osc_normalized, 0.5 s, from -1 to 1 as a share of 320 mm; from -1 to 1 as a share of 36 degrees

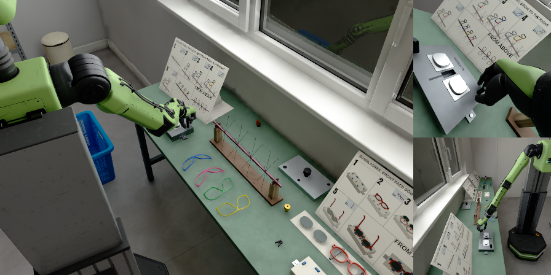R 451 -556 54, 5 -5 -100, 59 -81 7, 23, tips 15 28 124, 24 66 125, 6 66 125, -10 41 63. Base. Camera -735 -148 1151, 66 -28 -69, -42 -91 -3

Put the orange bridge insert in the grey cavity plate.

[0.000, -0.001, 0.041, 0.000, 0.000, 0.000, 0.51, 0.000, 0.000, 0.000, 0.000, 0.000, 0.000, 0.000, 0.000, 0.000, 0.000, 0.000, 0.000, 0.000, 0.000, 0.000]
